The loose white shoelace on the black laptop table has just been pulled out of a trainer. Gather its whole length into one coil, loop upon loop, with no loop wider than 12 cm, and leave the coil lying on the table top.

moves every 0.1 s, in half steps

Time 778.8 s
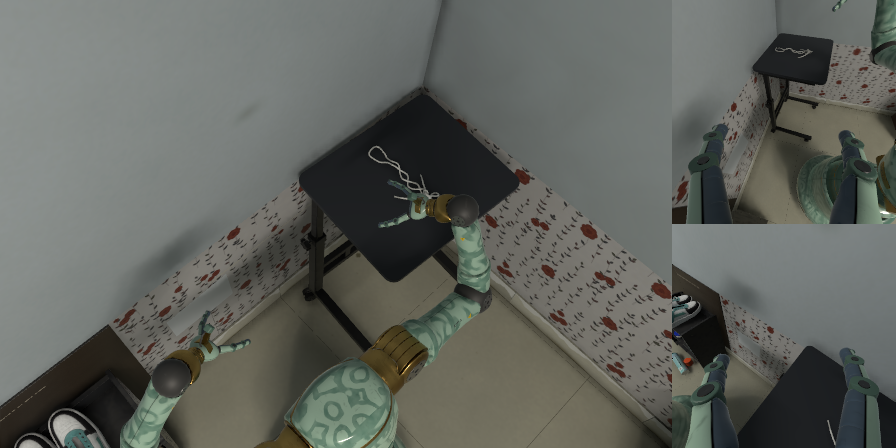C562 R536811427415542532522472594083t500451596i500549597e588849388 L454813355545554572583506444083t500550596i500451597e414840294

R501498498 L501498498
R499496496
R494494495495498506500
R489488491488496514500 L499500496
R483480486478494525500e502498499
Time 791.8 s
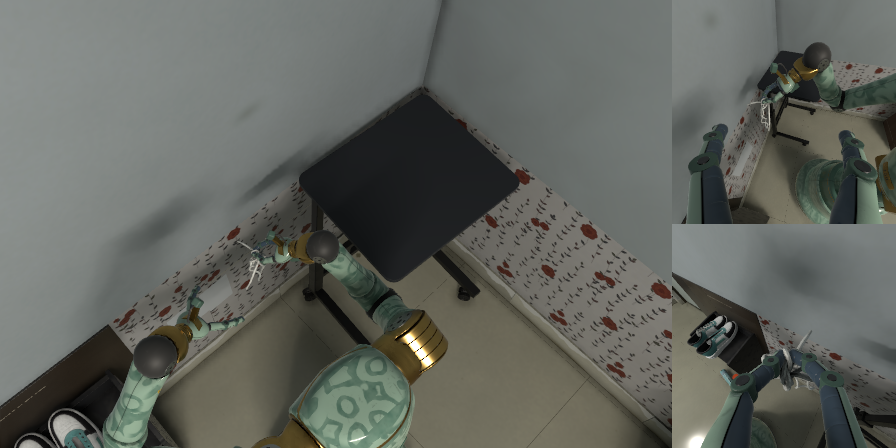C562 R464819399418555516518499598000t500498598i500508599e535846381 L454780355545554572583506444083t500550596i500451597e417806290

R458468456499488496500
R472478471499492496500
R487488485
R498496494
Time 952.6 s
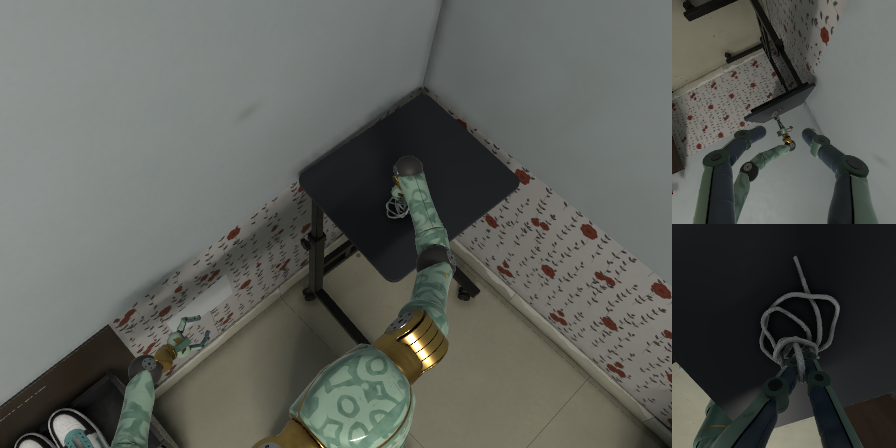C562 R551870460499600503595500530000t500513596i500520604e564826396 L435852369553545572449450570028t500520597i500481597e419813279

R496524503
R497528505
R496526503
R498514500
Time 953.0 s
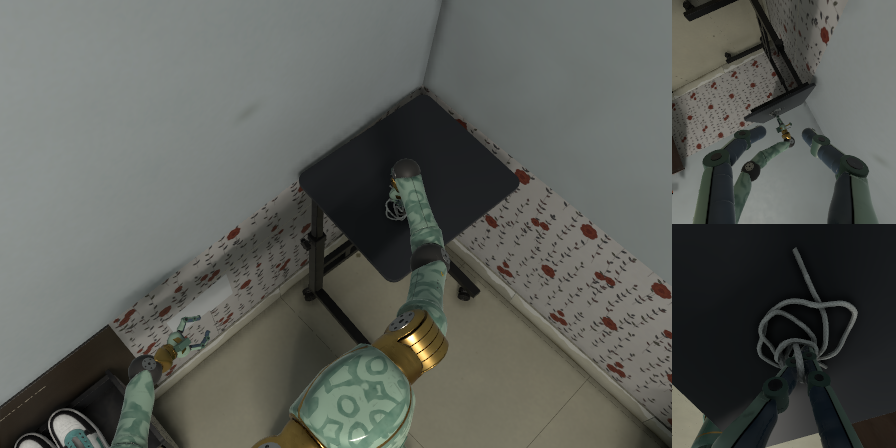C562 R550876461499600503595500530000t500513596i500520604e560826397 L435852369553545572448450570028t500520597i500481597e419813279

hold
hold
Rt500512492i500505500
hold
hold
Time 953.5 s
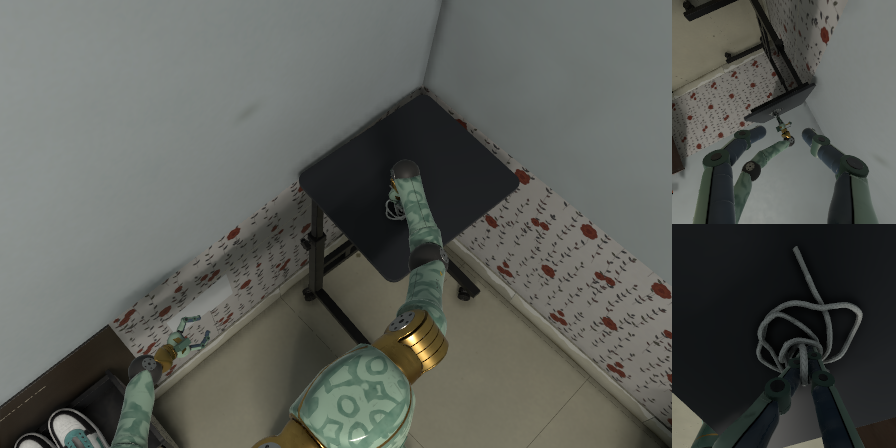C562 R550876462499600503595500530000t500517593i500525604e560826398 L435852369553545572449450570028t500520597i500481597e419813279

Ri500504499
Ri500504499
Ri500504499
Ri500505499
hold
Ri500505499
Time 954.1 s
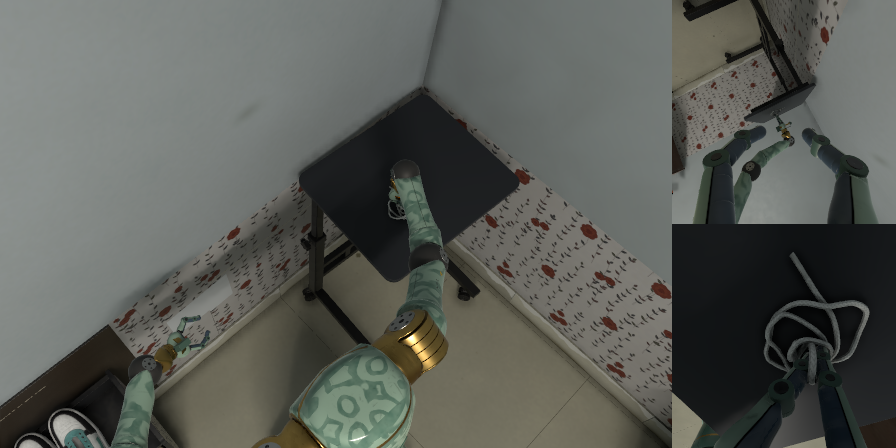C562 R550876462499600503595500530001t500520591i500532603e560826398 L435852369553545572449450570028t500520597i500481597e419813279

Ri500504499
Ri500504499
Ri500504499
R500498498i500504499
R494500503i500504499
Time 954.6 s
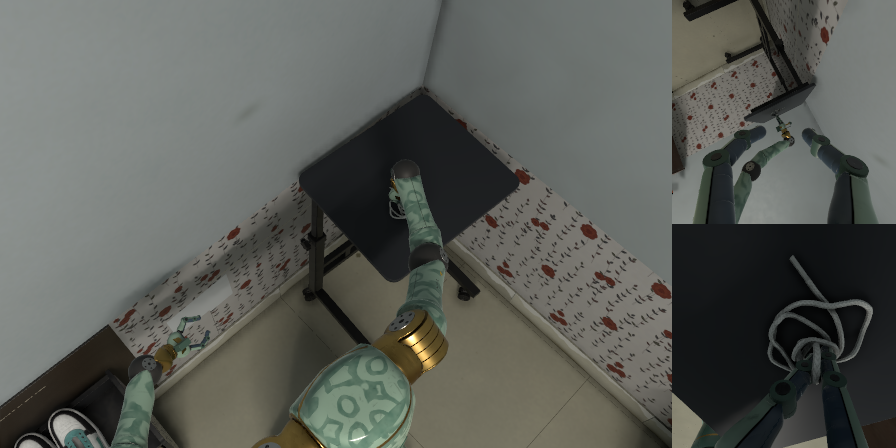C562 R550876462499600503595500530003t500522590i500536602e560826398 L435852369553545572449450570028t500520597i500481597e419813279

R487500508i500504499
R485500510i500504499
R485500510i500504499
Ri500504499
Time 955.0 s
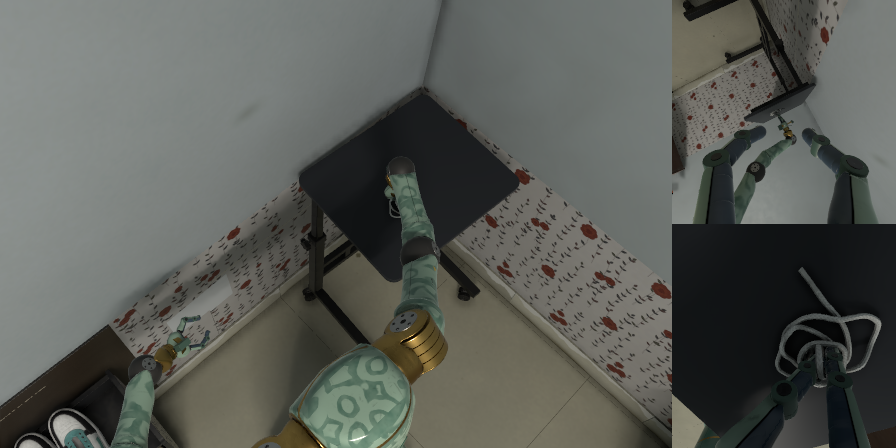C562 R547877465499600503595500530005t500524588i500540601e554823401 L435852369553545572448450570028t500520597i500481597e419813279

Ri500504498
Ri500504498
Ri500504498
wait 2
Rt500499501
Rt500498501
Rt500497502
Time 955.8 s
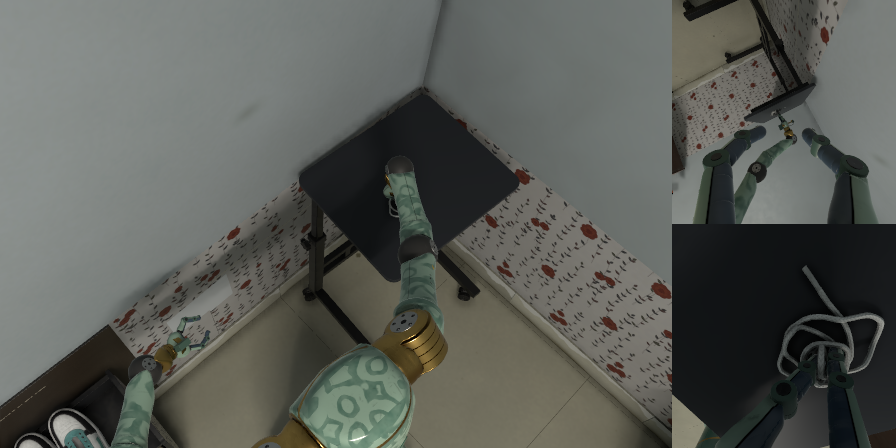C562 R547877465499600503595500530008t500524588i500542601e554823401 L435852369553545572449450570028t500520597i500481597e419813279

Rt500497502
Rt500497502
Rt500497502
Rt500497502
Rt500497502
Rt500497502i500504498
Rt500497502
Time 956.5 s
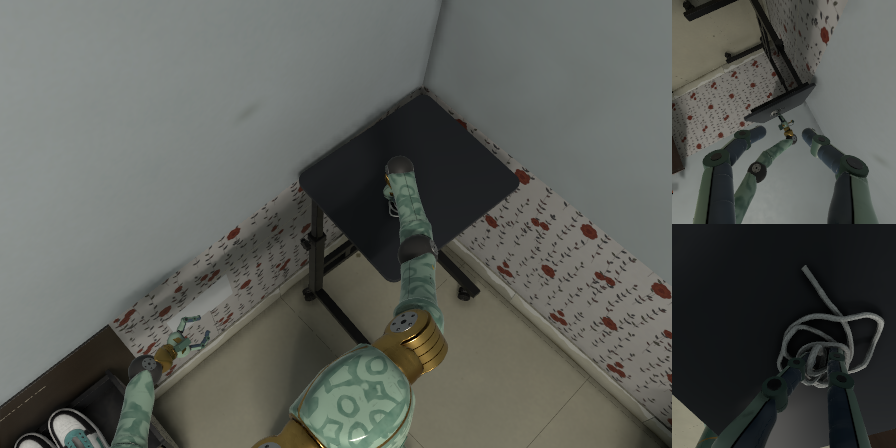C562 R547877465499600503595500530014t500517593i500543600e554823401 L435852369553545572449450570028t500520597i500481597e419813279

Rt500497502
Rt500497502
Rt500497502
Rt500497502
Rt500497502
Rt500497502
Rt500497502
R501496496t500497502
Rt500497501
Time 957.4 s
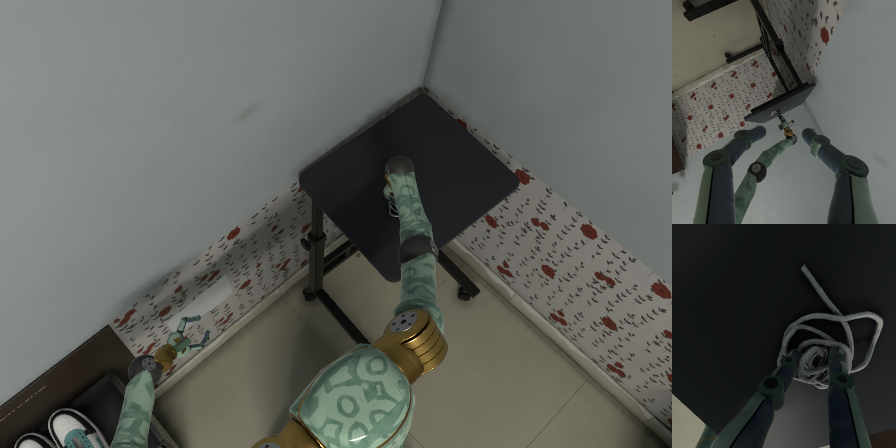C562 R547877465499600503595500530023t500509598i500543600e554823401 L435852369553545572449450570028t500520597i500481597e419813279

Rt500497501i500504498
Rt500497501
Rt500497501
R495488495t500497501
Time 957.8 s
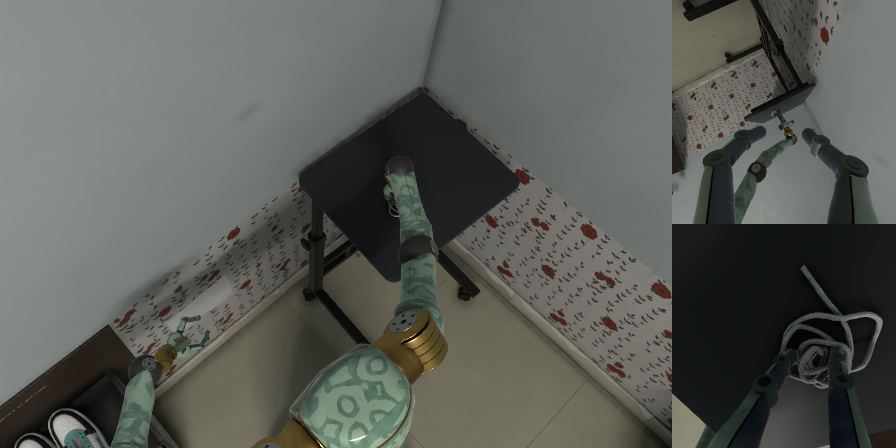C562 R547876465499600503595500530026t500506599i500543600e554823401 L435852369553545572449450570028t500520597i500481597e419813279

R491474493t500497501
R491464491t500497501
R494456489t500497501
R498452488t500496501
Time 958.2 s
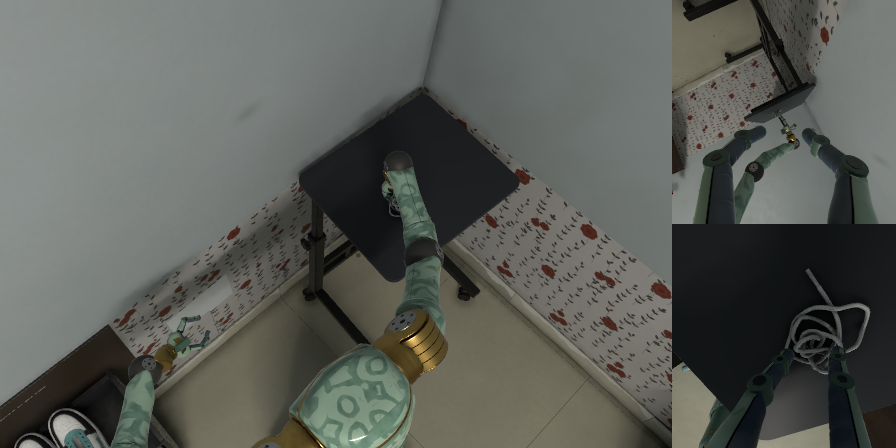C562 R545868463499600504595500530030t500502600i500543600e557824400 L435852369553545572449450570028t500520597i500481597e419813279

R504452487
R506458487i500504498
R506462489t500498500
R503474492t500498500
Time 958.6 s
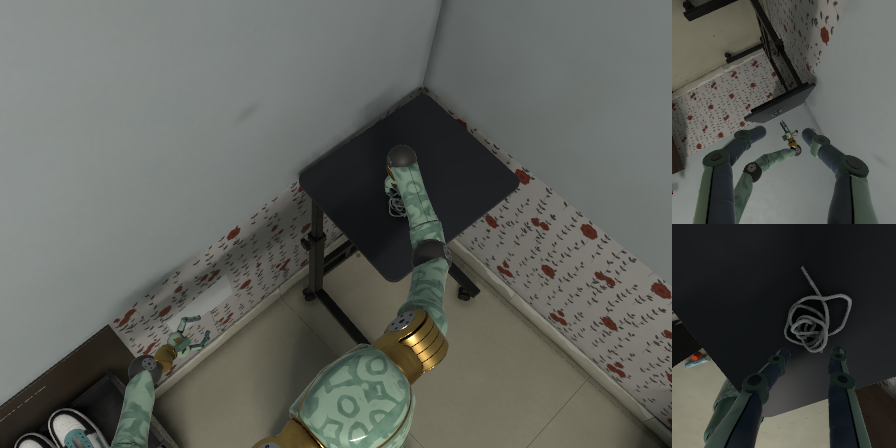C562 R546860461499600503595500530033t500499600i500543600e561824399 L435852369553545572449450570028t500520597i500481597e419813279

Rt500498500
Rt500498500
R502498498t500498500
Rt500498500
Rt500498500
Rt500497500i500504498
Rt500490502
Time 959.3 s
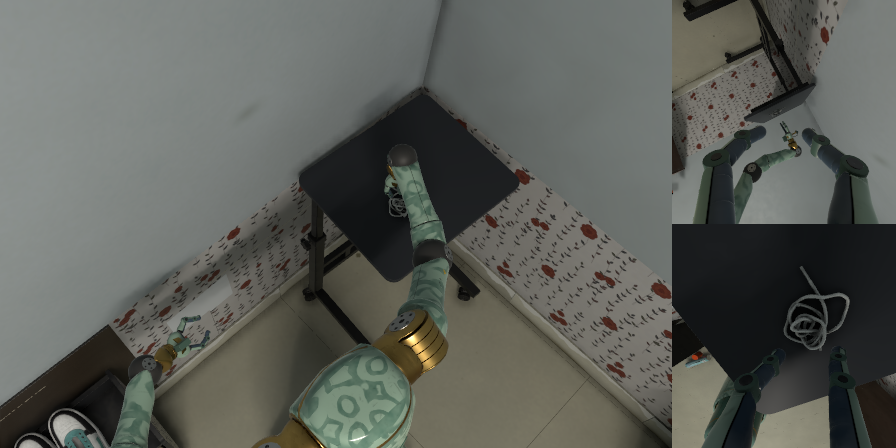C562 R546860461499600503595500530037t500496600i500544600e562824399 L435852369553545572449450570028t500520597i500481597e419813279

Rt500478502i500505497
Rt500465499
Rt500466496i500506497
Rt500475494
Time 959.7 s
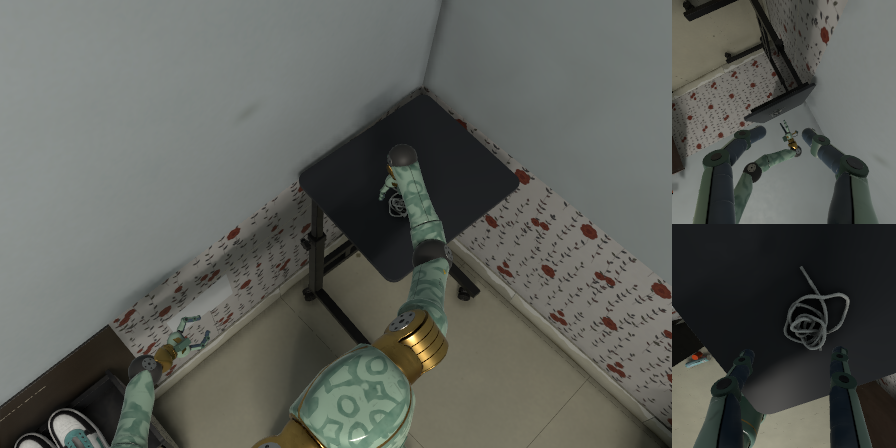C562 R546860461499600503595500530071t500464601i500545600e562824399 L435852369553545572449450570028t500520597i500481597e419813279

Rt500486495i500505497
hold
Rt500498499i500504497
R500498502502498502500t500505500i500498498
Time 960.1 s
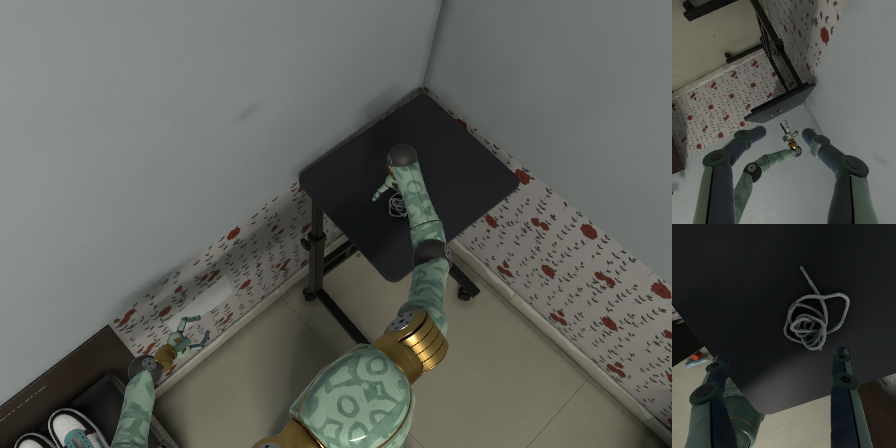C562 R546860461499600503595500530083t500450596i500546599e562824399 L435852369553545572449450570028t500520597i500481597e419813279

R498496514511492506500
R498492527520486511500t500505500
R499492533526482512500t500504500
R497492537528480514500t500504500i500498499
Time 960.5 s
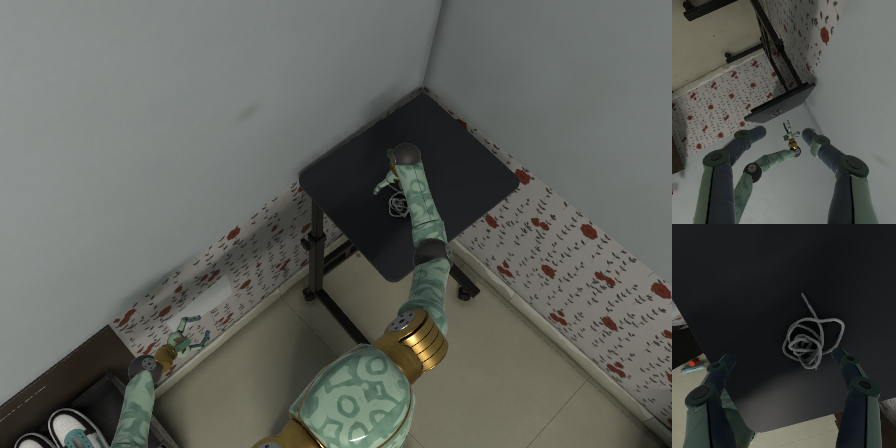C562 R546859467491598516592502539076t500456597i500543597e562823399 L435852369553545572449450570028t500520597i500481597e419813279

R498492539529480516500i500497499
R498490539529480516500t500503500i500496500
R498490539529480516500i500496500
R495492537528482514500t500502500i500495500
